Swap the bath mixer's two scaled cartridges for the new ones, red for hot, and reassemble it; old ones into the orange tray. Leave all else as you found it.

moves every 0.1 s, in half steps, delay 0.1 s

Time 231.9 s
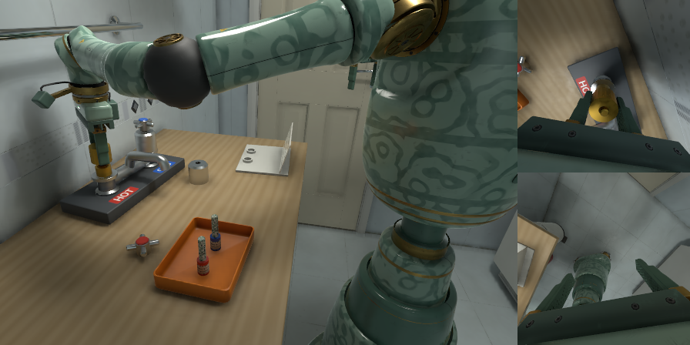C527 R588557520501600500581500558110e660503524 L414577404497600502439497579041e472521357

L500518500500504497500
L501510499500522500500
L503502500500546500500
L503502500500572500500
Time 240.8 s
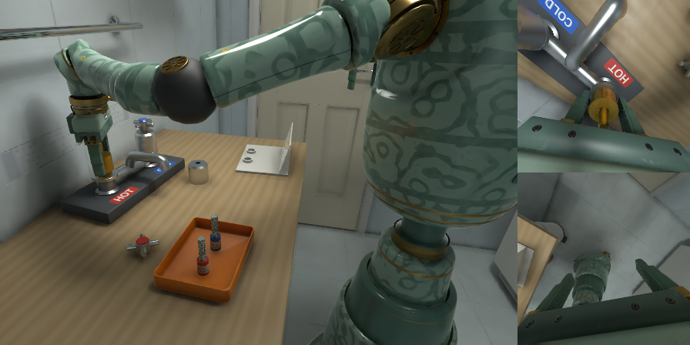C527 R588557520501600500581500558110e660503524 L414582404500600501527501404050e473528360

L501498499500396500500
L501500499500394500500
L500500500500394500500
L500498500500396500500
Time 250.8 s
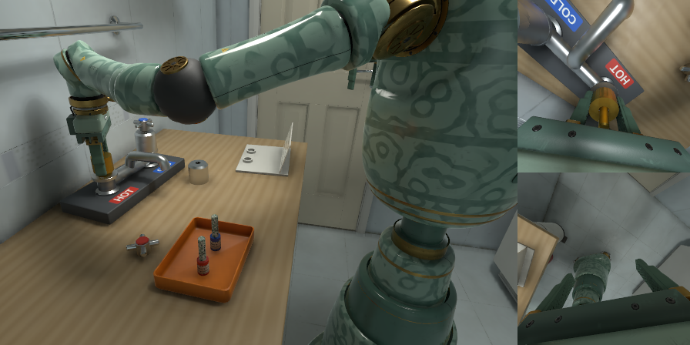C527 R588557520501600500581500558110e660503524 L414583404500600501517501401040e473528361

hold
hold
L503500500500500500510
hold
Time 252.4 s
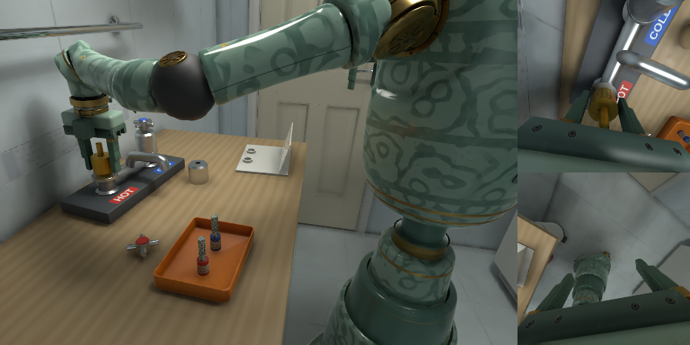C527 R588557520501600500581500558110e660503524 L414583404500600501600500493050e473527360

L501500499500394500500
L501500499500394500500
L500498500500396500500
L500498500500396500500
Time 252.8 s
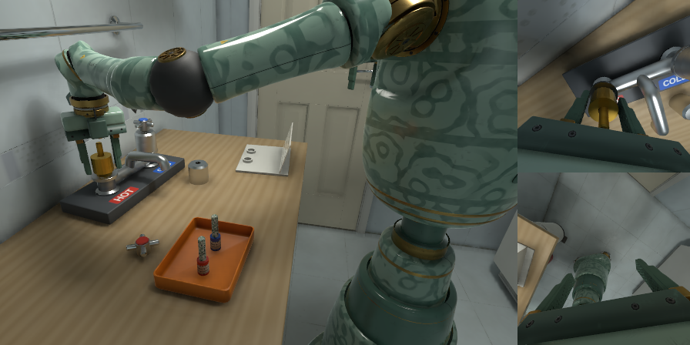C527 R588557520501600500581500558110e660503524 L414583404500600501577499564050e472525360

L500498500500396500500
L501500499500394500500
L501500499500396500500
L500498500500396500500
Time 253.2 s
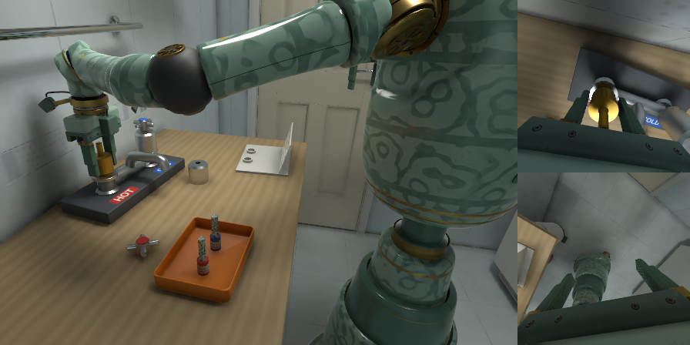C527 R588557520501600500581500558110e660503524 L414583404500600500511499599050e472524360

L500498500501396501500
L501498499501396501500
L501500499500394500500
L500500500500394500500
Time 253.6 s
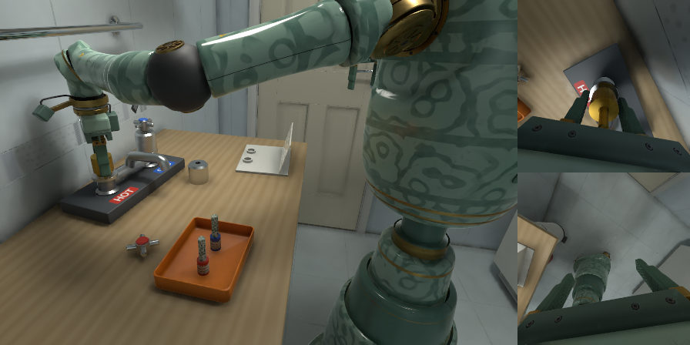C527 R588557520501600500581500558110e660503524 L414583404500600501439499579050e472523359

L501500501500400500460
L500498500500430500460
L500498500500468500460
L500498500500510500490
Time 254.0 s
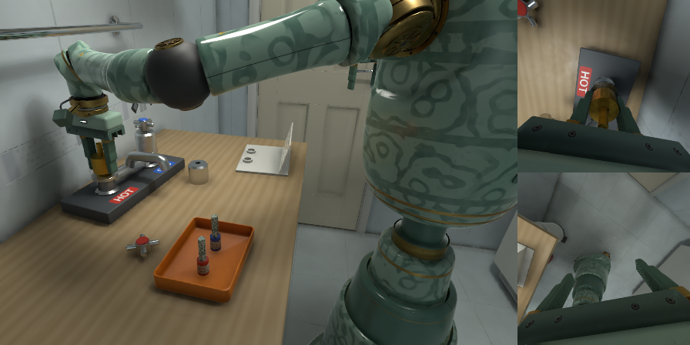C527 R588557520501600500581500558110e660503524 L414583404501600501405500531040e471522359

L501498499500542500490
L501498499500574500490
L501498499500598500500
L500498500501606499500
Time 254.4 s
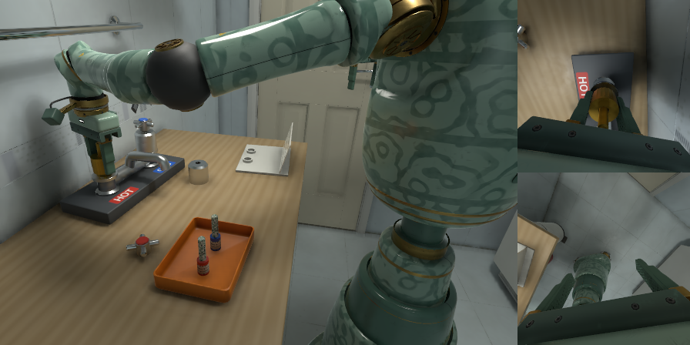C527 R588557520501600500581500558110e660503524 L414583404500600501430500571040e472523359

L500498500501608499500
L500498500500608500500
L500498500500610500500
L500498500500608500500
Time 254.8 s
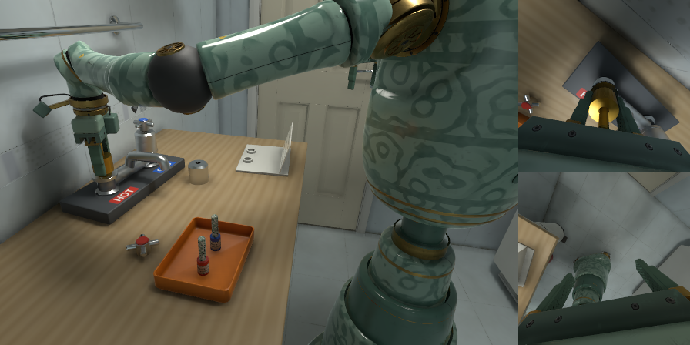C527 R588557520501600500581500558110e660503524 L414583404501600501492499600040e472524359

L500498500500608500500
L500498500500608500500
L500498500500608500500
L500498500500610500500
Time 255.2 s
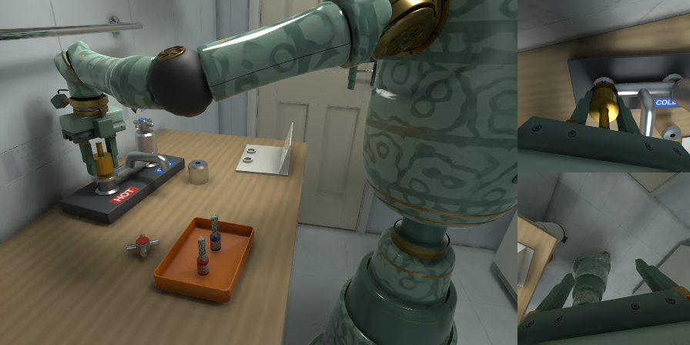C527 R588557520501600500581500558110e660503524 L414583404501600501565499576040e472525360

L500498500500608500500
L501498501500608500500
L501498501500608500500
L501498501500608500500e503512503
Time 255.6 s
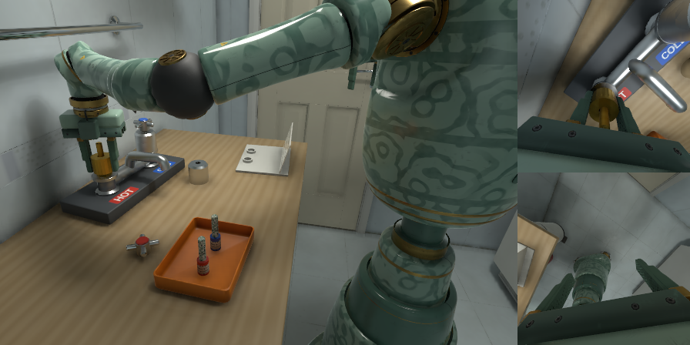C527 R588557520501600500581500558110e660503524 L414583404500600501600500507040e472526360

L500498500500610500500
L501498499500612500500
L501498499500608500490
L501500501500570500490
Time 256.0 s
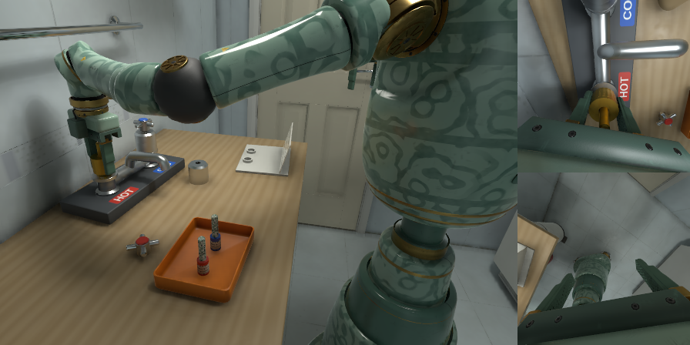C527 R588557520501600499581500558110e660503524 L414583404500600501576501435040e473528360

L500500500500528500490
hold
hold
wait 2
L503500500500506500519
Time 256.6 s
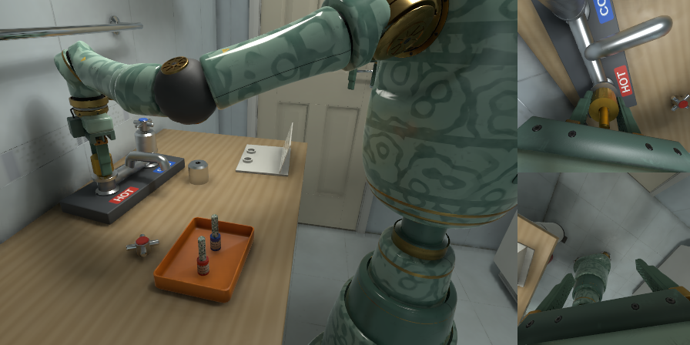C527 R588557520501600500581500558110e659503524 L414583404500600501563501422041e473528361

hold
hold
hold
L500492500
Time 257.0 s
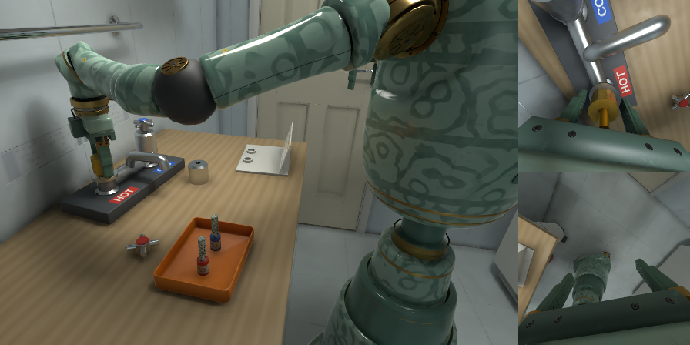C527 R588557520501600500581500558110e660503524 L415583404500600501561501421060e473528360

L500482500
L500474500500500503500
L499470499500500506500
L499468499502500510500
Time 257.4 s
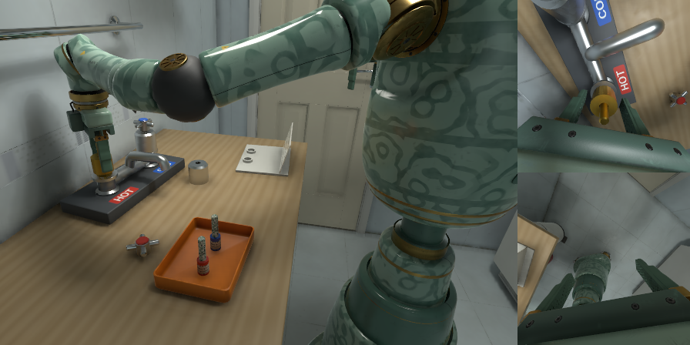C527 R588557520501600500581500558110e660503524 L414579404499600501561502421060e473527360

L499466499504500514500
L500466500504500514500
L499464499502500510500
L497462500502500507500
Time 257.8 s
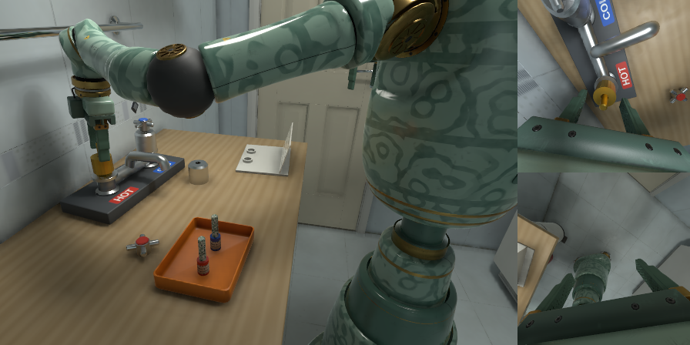C527 R588557520501600500581500558110e659503524 L414571404489599503561509421060e473523353

L499460501
L513462506500496500512
L535466520501488499500
L555480535504478496500
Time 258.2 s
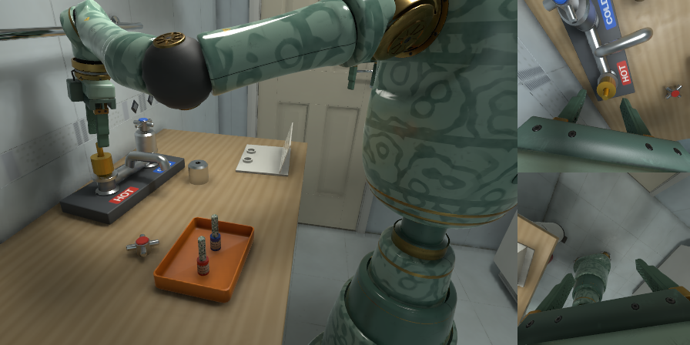C527 R588557520501600500581500558110e659503524 L416564405488599503562510422072e473520352

L566500543505470491500
L572518545508466488500
L571526544509464487500
L569532542509464487500
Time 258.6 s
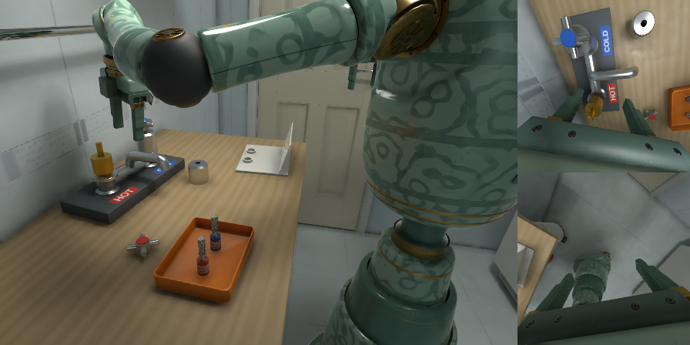C527 R588557520501600499581500558110e659503524 L429565414492600505578509438072e473519351

L569534545509464487500
L568536544508464485500
L566538543508464485500
L563540540508464488500
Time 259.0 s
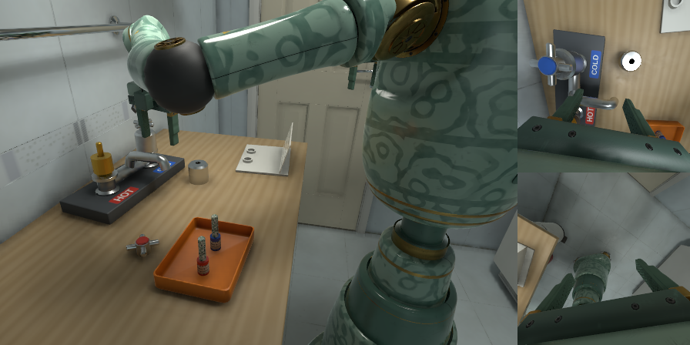C527 R588557520501600500581500558110e659503524 L445573425501599510594503465072e474523352

L562542539507464493500
L559544536504464496500
L550542531504466498500e509534511
L538538526503468500500
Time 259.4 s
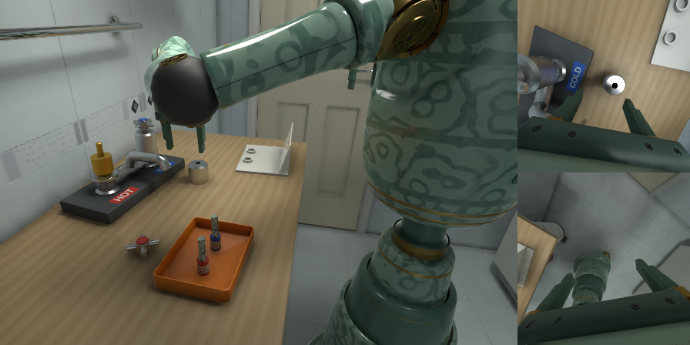C527 R588557520501600500581500558110e659503524 L456581432502599514599500487072e474527353

L525532517500474500500
L515522508500484500500
L507514504
L501506501500498500500
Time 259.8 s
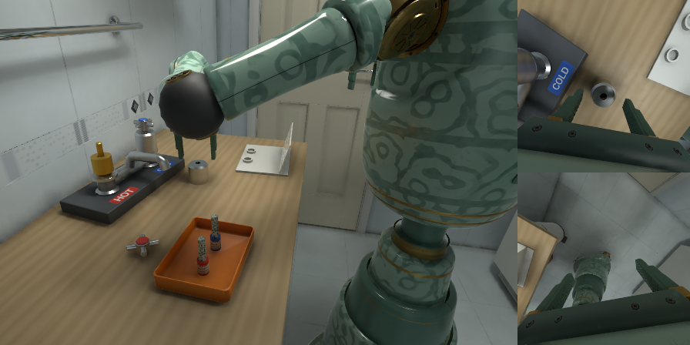C527 R588557520501600500581500558110e659503524 L461588435500599514600500503072e476532355

L500502500
hold
hold
L501510499
L501524499
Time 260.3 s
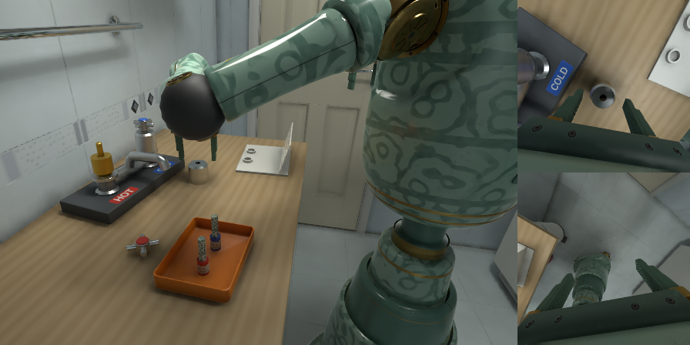C527 R588557520501600500581500558110e660503524 L461588435500599514600500504072e476533356

L500542500
L500550500
L500544497
L501530499
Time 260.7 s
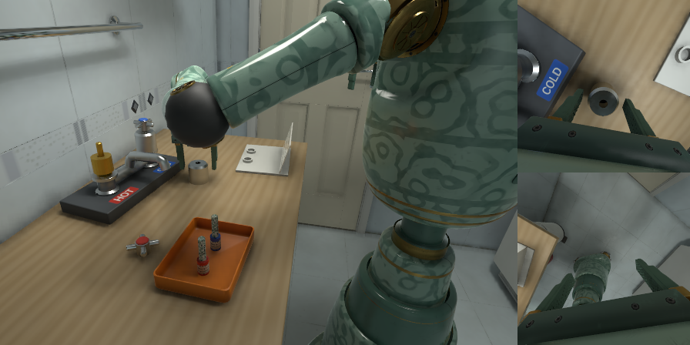C527 R588557520501600499581500558110e660503524 L461597435500599514600500504072e478537357

L500516500
L500508500
hold
hold
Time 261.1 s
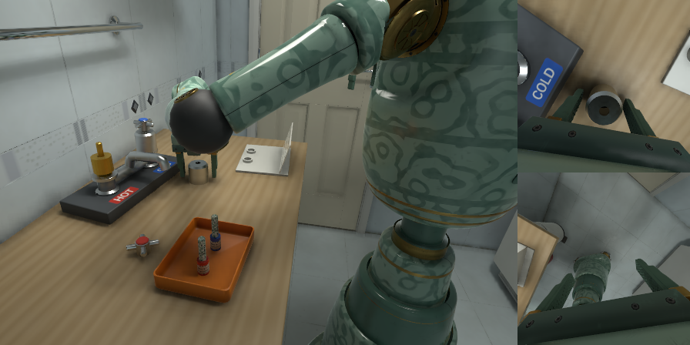C527 R588557520501600500581500558110e660503524 L461601435500599514600500504072e479538357

L501500499500500500460
L501500499500500500460
L500498500500500500460
L500498500
hold
L501500499500500500460
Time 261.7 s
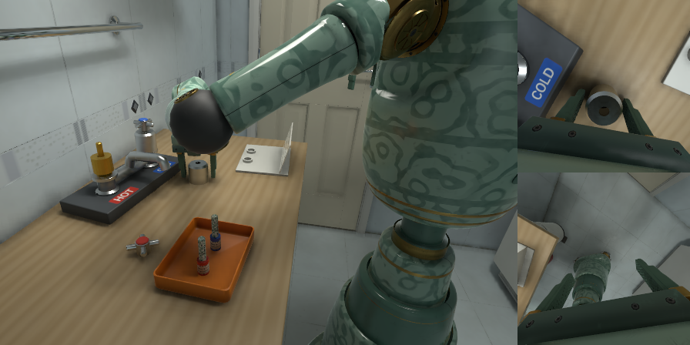C527 R588557520501600500581500558110e660503524 L461601435500599514600500504051e479538357

L501498499500500500490
L500490500500500500490
L500478500500498500490
L499456499500492500500
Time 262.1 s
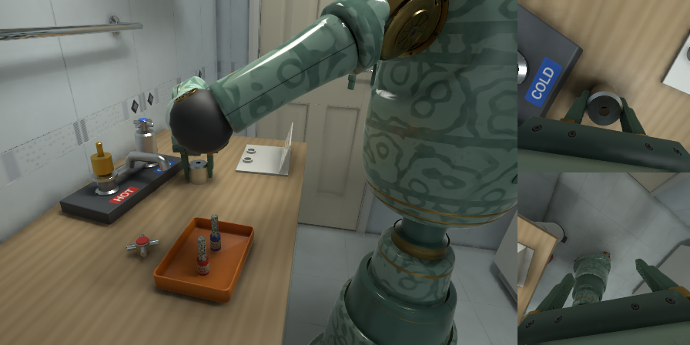C527 R588557520501600500581500558110e659503524 L461600435500599514600500504051e478537357

L494436495500486500500
L485420490500478500500
L472410483500470500500
L459410474500466500500
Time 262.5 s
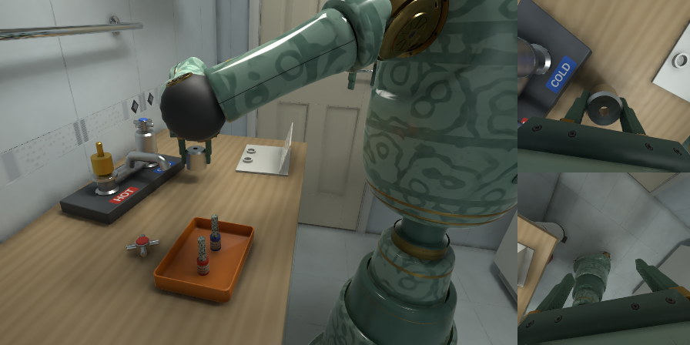C527 R588557520501600500581500558110e659503524 L459588434498599514599500514051e476531355

L450416466501466499500
L438426459501466499500
L431440455500466500500
L423448451500464500500
